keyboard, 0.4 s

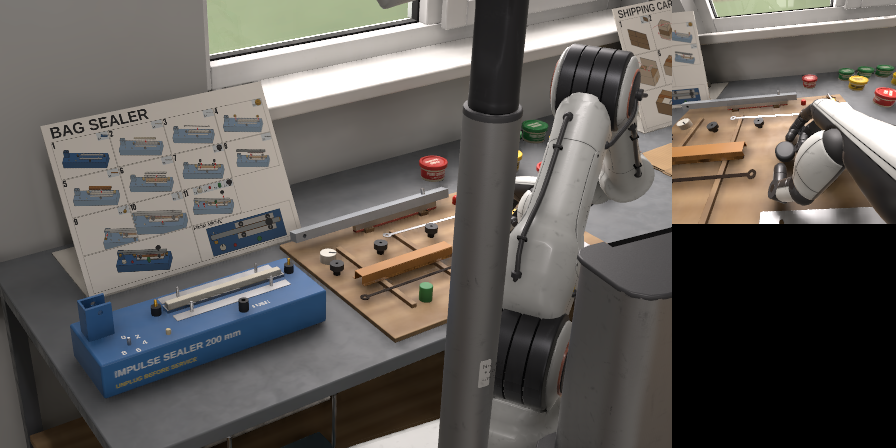R 282 871 1577, -60 79 -15, -24 0 97, 28, tips 23 32 155, 23 101 156, 9 62 104, -14 58 90, -31 56 80. Base. Camera 887, 0 47 88, 100 -1 0

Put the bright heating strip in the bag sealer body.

> r10 x1 ring 0 -1 2 little 0 0 3
